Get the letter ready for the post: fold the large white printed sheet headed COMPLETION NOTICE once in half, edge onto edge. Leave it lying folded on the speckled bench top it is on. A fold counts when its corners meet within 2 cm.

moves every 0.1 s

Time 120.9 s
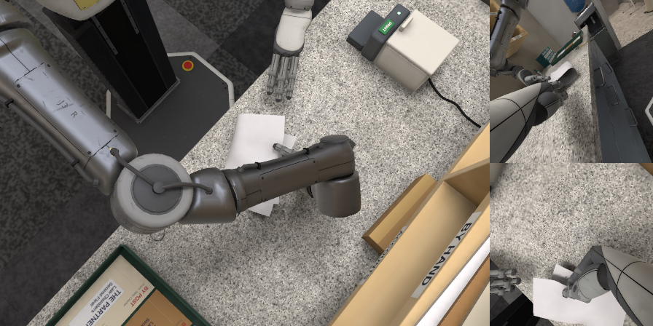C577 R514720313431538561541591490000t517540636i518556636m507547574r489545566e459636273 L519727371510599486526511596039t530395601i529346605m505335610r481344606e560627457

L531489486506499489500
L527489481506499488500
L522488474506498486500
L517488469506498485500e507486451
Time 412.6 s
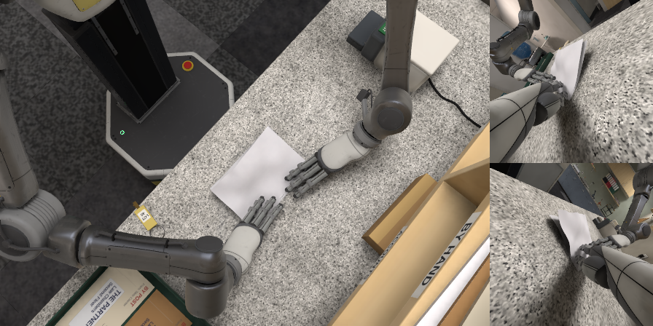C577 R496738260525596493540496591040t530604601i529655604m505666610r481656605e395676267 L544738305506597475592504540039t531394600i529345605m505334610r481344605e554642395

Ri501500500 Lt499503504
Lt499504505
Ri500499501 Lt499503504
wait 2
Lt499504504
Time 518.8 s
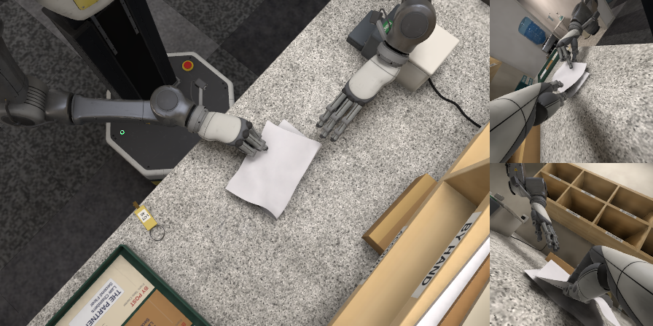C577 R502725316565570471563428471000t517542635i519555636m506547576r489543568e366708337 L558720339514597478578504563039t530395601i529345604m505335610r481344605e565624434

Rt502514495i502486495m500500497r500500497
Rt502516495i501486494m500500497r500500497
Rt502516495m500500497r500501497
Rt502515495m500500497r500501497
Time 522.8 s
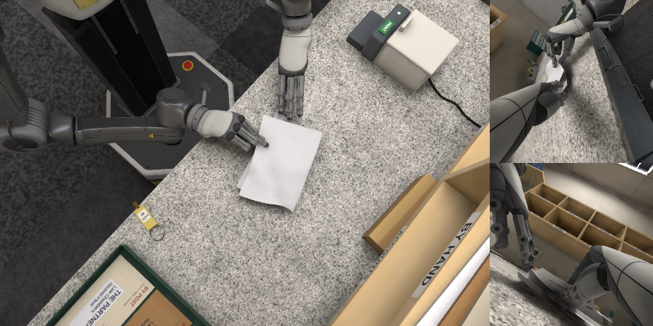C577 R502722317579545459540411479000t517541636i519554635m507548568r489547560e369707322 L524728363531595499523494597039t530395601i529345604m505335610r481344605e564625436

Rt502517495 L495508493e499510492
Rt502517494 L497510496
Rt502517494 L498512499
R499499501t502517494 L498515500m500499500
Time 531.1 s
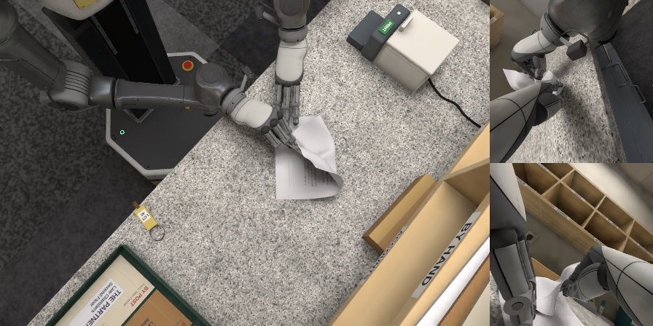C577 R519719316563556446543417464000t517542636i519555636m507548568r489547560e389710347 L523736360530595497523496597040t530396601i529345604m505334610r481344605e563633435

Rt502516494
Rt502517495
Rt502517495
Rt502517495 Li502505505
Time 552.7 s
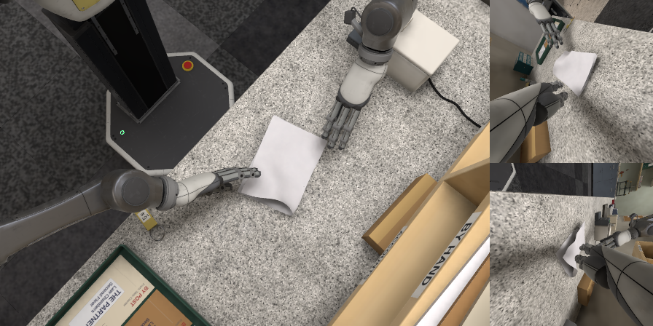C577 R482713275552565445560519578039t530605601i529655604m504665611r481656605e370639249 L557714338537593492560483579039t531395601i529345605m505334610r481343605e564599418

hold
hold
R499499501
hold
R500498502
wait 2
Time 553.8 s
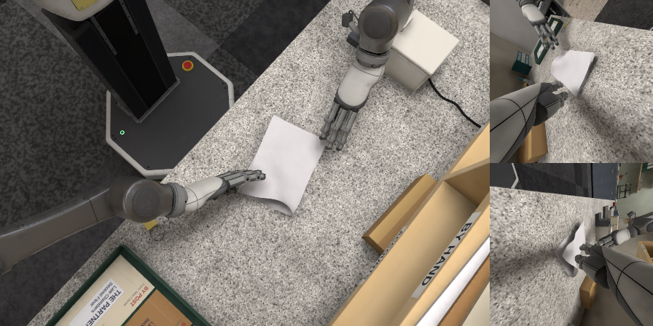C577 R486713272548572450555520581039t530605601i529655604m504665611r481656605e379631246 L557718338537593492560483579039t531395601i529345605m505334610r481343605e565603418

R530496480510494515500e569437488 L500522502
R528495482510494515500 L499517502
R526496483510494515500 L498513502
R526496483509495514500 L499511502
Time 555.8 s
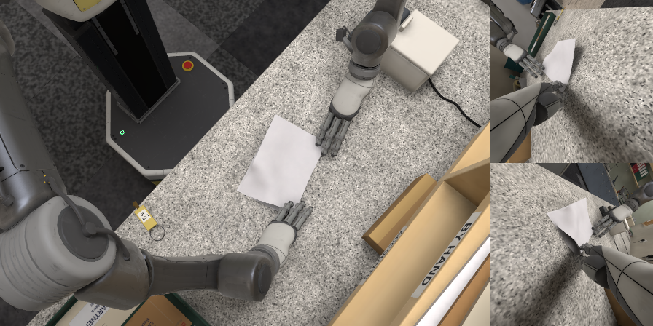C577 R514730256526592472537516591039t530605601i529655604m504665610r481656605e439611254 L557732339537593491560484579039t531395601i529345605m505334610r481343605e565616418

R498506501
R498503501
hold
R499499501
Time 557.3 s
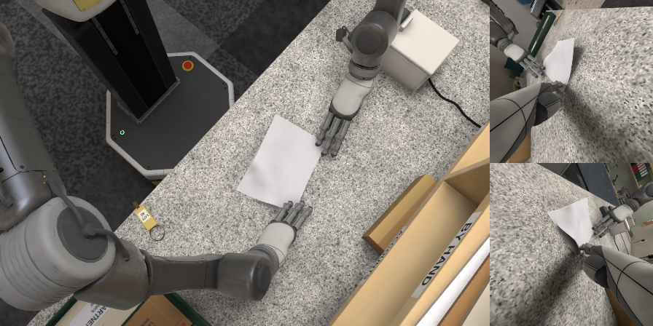C577 R514730256527592473537516591039t530605601i529655604m504665610r481656605e439611254 L557732339537593492560484579039t531395601i529345605m505334610r481343605e565616418

R498494500
R499494500
R500493500
R500492500
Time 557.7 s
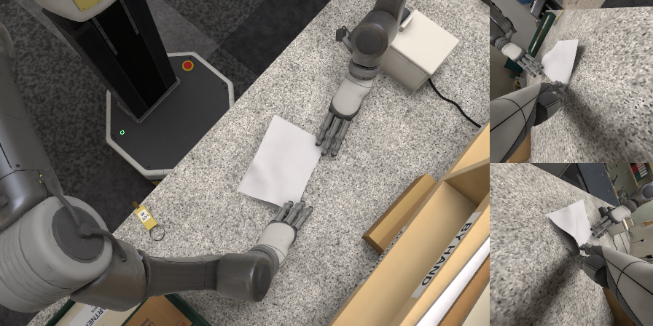C577 R514728256527592473537516591039t530605601i529655604m504665610r481656605e439609254 L557732339537593492560484579039t531395601i529345605m505334610r481343605e565616418

R500491500
R500491501
R499490501
R499488500
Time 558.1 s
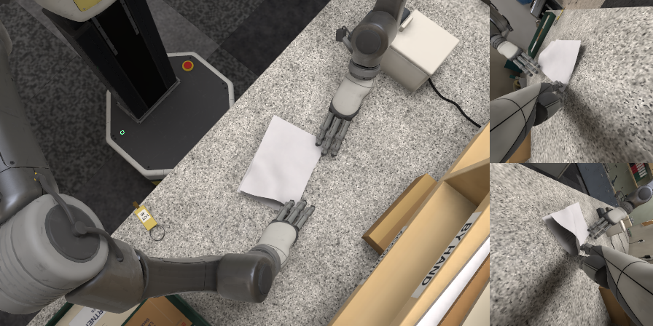C577 R514724256527592473537516591039t530605601i529655604m504665610r481656605e439606254 L557732339537593492560484579039t531395601i529345605m505334610r481343605e565616418

R500485500e499493500
R499484500
R499481500
R499479501
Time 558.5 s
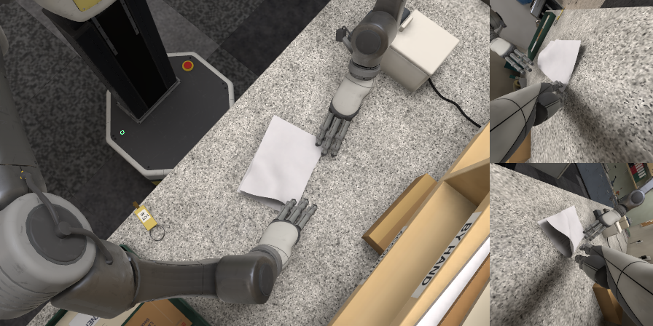C577 R515717256527592472537516591039t530605601i529655604m504665610r481656605e437601254 L557732339537593492560483579039t531395601i529345605m505334610r481343605e565616418

R499485501
hold
hold
hold
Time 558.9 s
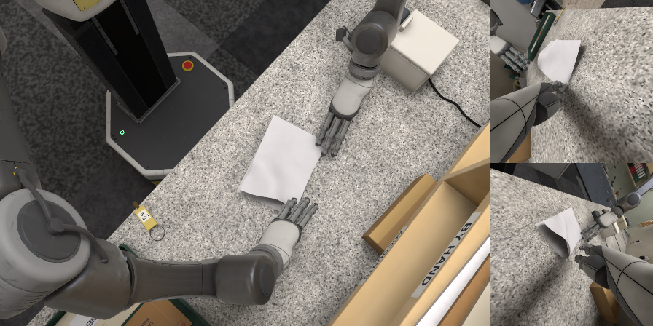C577 R514714256527592472537516591039t530605601i529655604m504665610r481656605e437598254 L557732339537593492560484579039t531395601i529345605m505334610r481343605e565616418

hold
hold
hold
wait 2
L499498500
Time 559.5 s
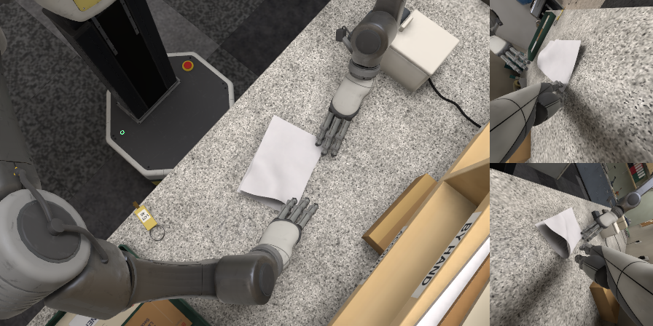C577 R514714256527592473537516591039t530605601i529655604m504665610r481656605e437598254 L557732339537593492560484579039t531395601i529345605m505334610r481343605e565616418

L499497500
L499496501
L499496501
L499496501
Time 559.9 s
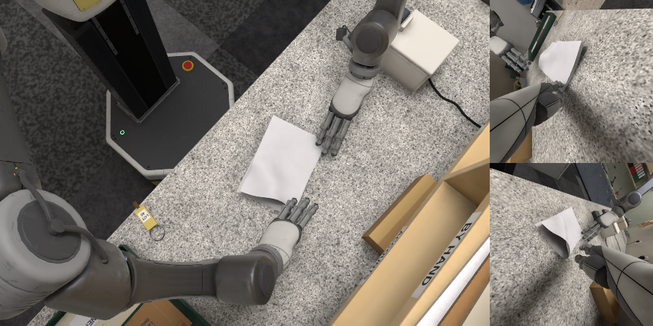C577 R514714256527592473537516591039t530605601i529655604m504665610r481656605e437598254 L557731339537593491560484579039t531395601i529345605m505334610r481343605e565615418

L500496500
L500495500
L499495501
L499495501
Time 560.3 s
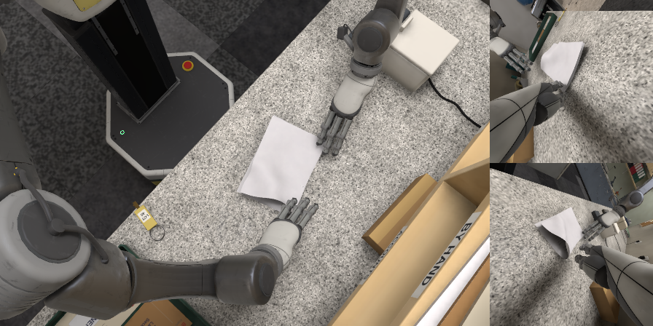C577 R514714256527592473537516591039t530605601i529655604m504665610r481656605e437598254 L557730339537593491560483579039t531395601i529345605m505334610r481343605e565613418

L499495501
L499494500
L499493500
L500492500
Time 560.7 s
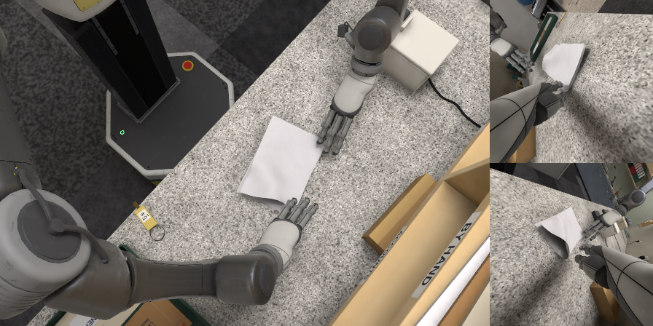C577 R514714256527592473537516591039t530605601i529655604m504665610r481656605e437598254 L557728339537593492560484579039t531395601i529345605m505334610r481343605e565611418

L500492500
L500492500
L500491500
L499489500
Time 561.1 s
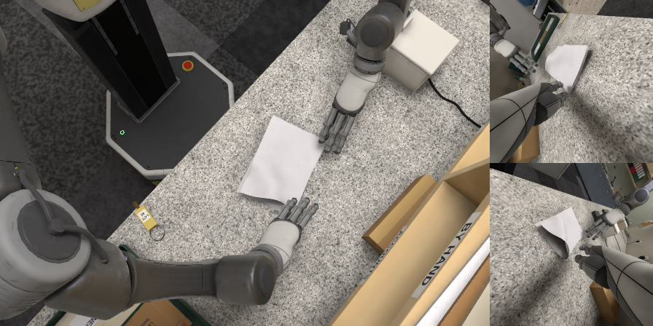C577 R514714256527592473537516591039t530605601i529655604m504665610r481656605e437598254 L558724338537593491560484579039t531395601i529345605m505334610r481343605e565609418

L499488500
L499487500
L500485500
L499483501
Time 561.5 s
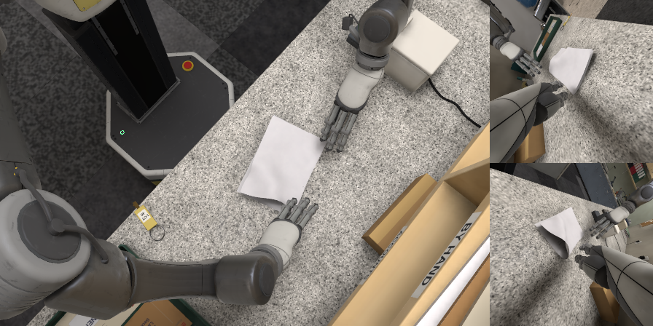C577 R514714256527592473537516591039t530605601i529655604m504665610r481656605e437598254 L558719338537593491560484579039t531395601i529345605m505334610r481343605e565604418

L499482501
L499488500
hold
L499499501
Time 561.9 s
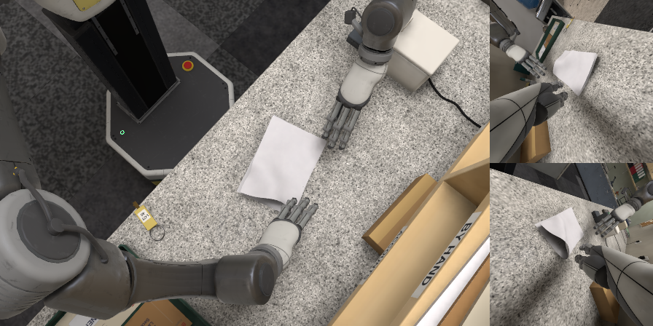C577 R514714256527592473537516591039t530605601i529655604m504665610r481656605e437598254 L558715338537593492560484579039t531395601i529345605m505334610r481343605e564599418

L499499501
R499501501 L499501501
R500507501 L498510501
R500514500 L498520501
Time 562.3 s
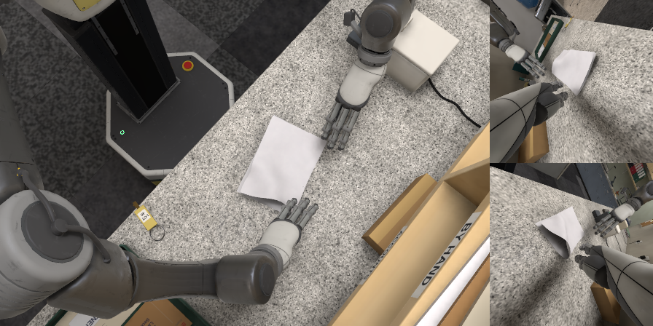C577 R515717256527592473537516591039t530605601i529655604m504665610r481656605e437599254 L557717338537593492560483579039t531395601i529345605m505334610r481343605e565601418

R500516500 L497524501
R499513500 L498522501
R498511501 L498518501
R498509501 L499514501
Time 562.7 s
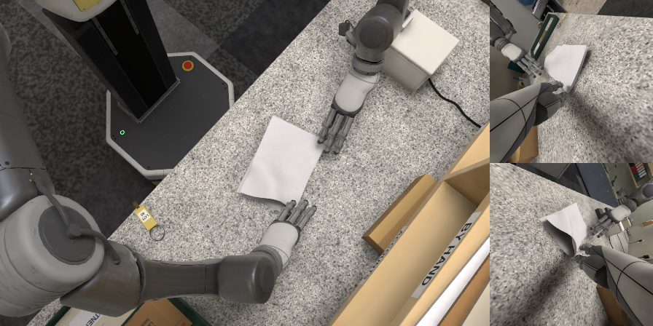C577 R515723256526592473537516591039t530605601i529655604m504665610r481656605e438604254 L557727338537593492560483579039t531395601i529345605m505334610r481343605e565610418

R497508501 L499511501
R498507501 L499509501
R498507501 L499506500
R498507501 L499504501
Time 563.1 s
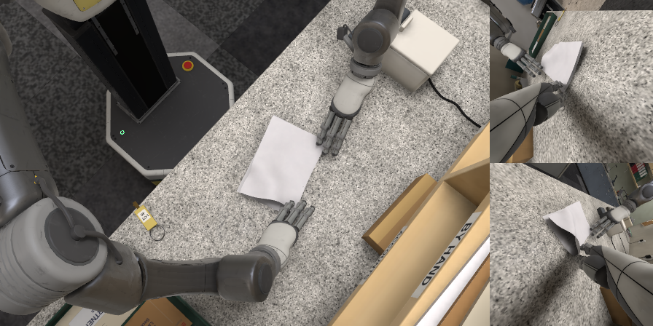C577 R514726256527592473537516591039t530605601i529655604m504665610r481656605e438608254 L557730338537593492560483579039t531395601i529345605m505334610r481343605e565614418

R498507501 L499502501
R498506501
R498506501
R498506501
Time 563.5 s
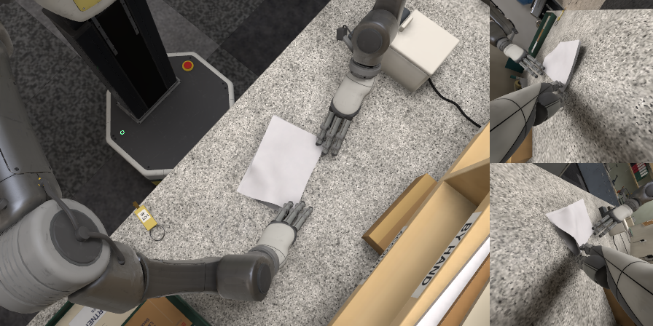C577 R514729256527592473537516591039t530605601i529655604m504665610r481656605e438611253 L557731339537593492560484579039t531395601i529345605m505334610r481343605e565615418

R499505501
R499505501
R499504501
R498503501
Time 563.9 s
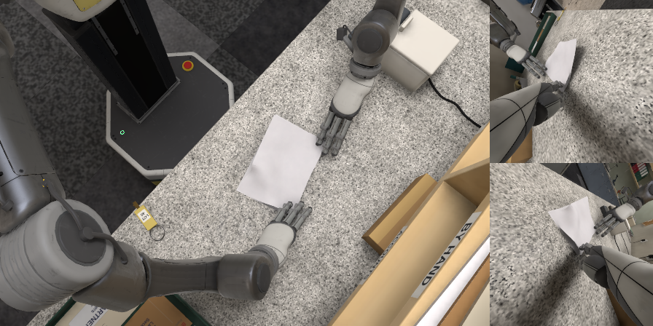C577 R514731256527592473537516591039t530605601i529655604m504665610r481656605e438613254 L557731339537593492560484579039t531395601i529345605m505334610r481343605e565615418

R499502501
hold
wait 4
R498498500
hold
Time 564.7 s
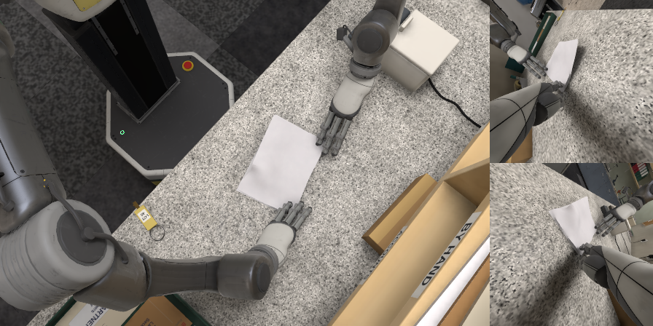C577 R514732256527592473537516591039t530605601i529655604m504665610r481656605e438614254 L557731339537593492560484579039t531395601i529345605m505334610r481343605e565615418

R499498501
R499498501
R499497501
hold
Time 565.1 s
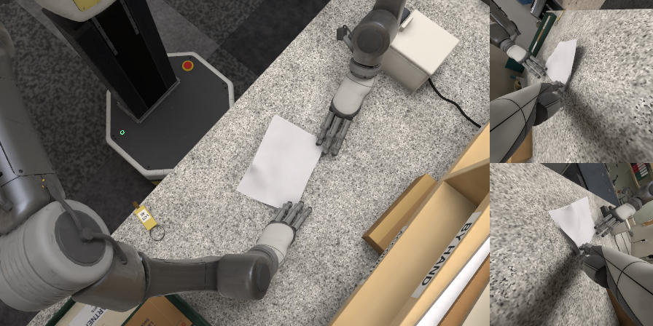C577 R514732256527592473537516591039t530605601i529655604m504665610r481656605e438613253 L557731339537593492560484579039t531395601i529345605m505334610r481343605e565615418

R499498501
R499497501
R499497500
R499497500
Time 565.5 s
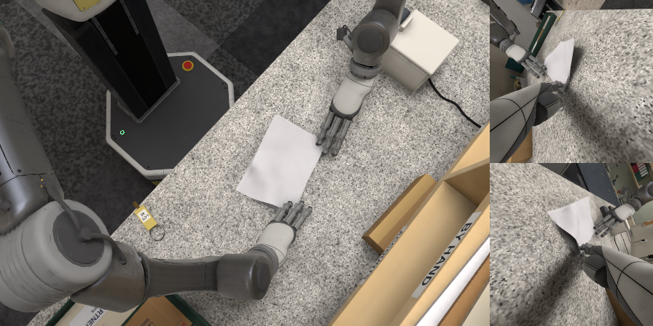C577 R514731256527592473537516591039t530605601i529655604m504665610r481656605e437612253 L557731339537593492560484579039t531395601i529345605m505334610r481343605e565615418

R499497501
R499497501
R499497501
R499496501
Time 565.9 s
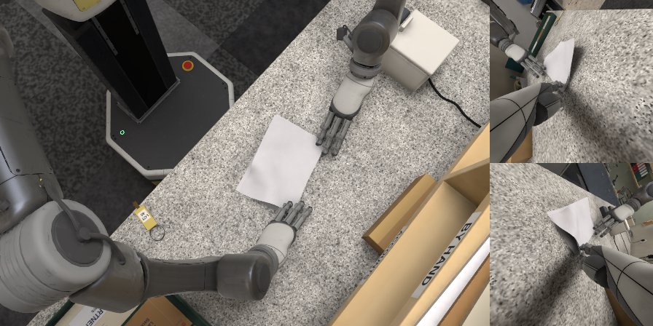C577 R514730256527592473537516591039t530605601i529655604m504665610r481656605e437612253 L557731339537593492560484579039t531395601i529345605m505334610r481343605e565615418

R499496501
R499496501
R499497501
R499497500
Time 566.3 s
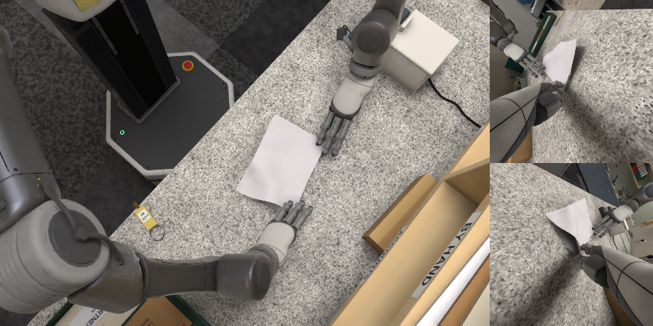C577 R514729256527592472537516591039t530605601i529655604m504665610r481656605e437611253 L557731339537593492560484579039t531395601i529345605m505334610r481343605e565615418

R499497500
R499496500
R499496501
R499496501
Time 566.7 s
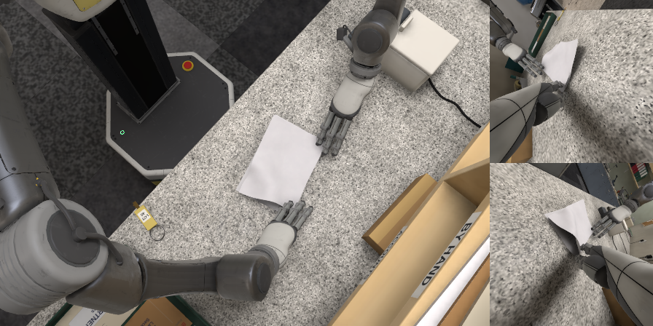C577 R514728256527592473537516591039t530605601i529655604m504665610r481656605e437610253 L557731339537593492560483579039t531395601i529345605m505334610r481343605e565615418

R499496501
R499495500
R499495500
R499494500
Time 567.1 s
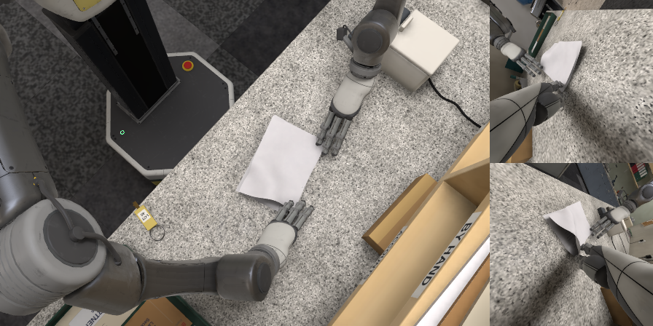C577 R514726256527592473537516591039t530605601i529655604m504665610r481656605e437608253 L557731339537593492560483579039t531395601i529345605m505334610r481343605e565615418

R499494501
R499493501
R499492500
R499489500
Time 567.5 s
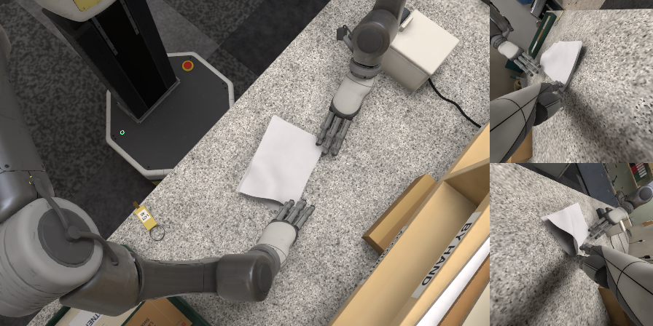C577 R514724256527592473537516591039t530605601i529655604m504665610r481656605e437606253 L557731339537593492560483579039t531395601i529345605m505334610r481343605e565615418

R499485500
R500481500
R500480501
R500486501
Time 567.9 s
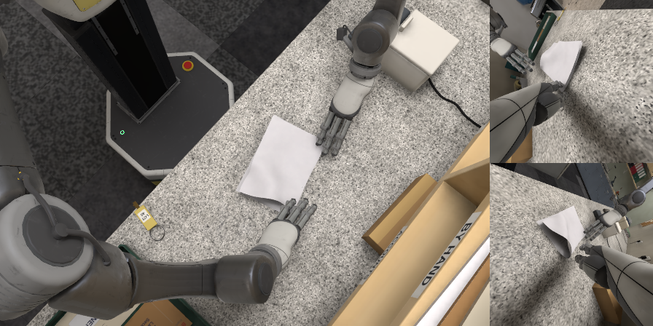C577 R514716256527592472537516591039t530605601i529655604m504665610r481656605e436600253 L557731339537593492560483579039t531395601i529345605m505334610r481343605e565615418

hold
R499499500
hold
hold
